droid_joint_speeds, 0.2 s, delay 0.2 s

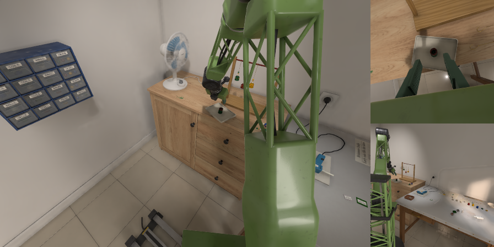R joints -12 29 118 -74 24 -69, 826 63 938, 48 -31 -82, -54 -84 0, 50. Torso joints 534. Base. Head 5 42. Camera 23 202 1462, 74 7 -67, 9 -100 0

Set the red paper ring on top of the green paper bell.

[-0.01, -0.03, 0.00, 0.06, 0.02, -0.05, 0.52, 0.000, 0.000, 0.000, 0.00, 0.00, 0.00]
